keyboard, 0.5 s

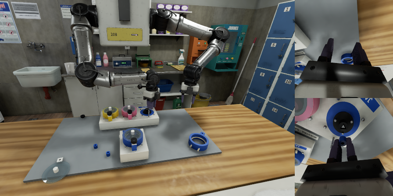R 32 380 717, 0 100 0, 56 0 83, 16. L 251 354 745, 0 100 0, 97 0 -25, 50. Base. Camera 504, 1 42 91, 100 -2 0

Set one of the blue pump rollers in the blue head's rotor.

R> f9 x15
